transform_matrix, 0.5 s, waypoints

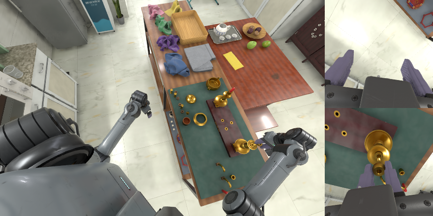R 633 -291 265, -1 0 -100, 0 -100 0, 24. L 317 338 164, 0 0 -100, 0 -100 0, 94. Base. Camera 199 40 977, 25 26 -93, 72 -70 0
right matrix: 1.000 0.004 -0.006 0.633 0.004 -1.000 0.004 -0.291 -0.006 -0.004 -1.000 0.265; gripper: 0.024
left matrix: 1.000 0.000 0.000 0.317 0.000 -1.000 0.000 0.338 0.000 0.000 -1.000 0.164; gripper: 0.094
base: 0.000 0.000 0.000

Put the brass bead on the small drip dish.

right matrix: 1.000 0.004 -0.006 0.633 0.004 -1.000 0.003 -0.291 -0.006 -0.003 -1.000 0.246; gripper: 0.000
left matrix: 1.000 0.000 0.000 0.318 0.000 -1.000 0.000 0.338 0.000 0.000 -1.000 0.165
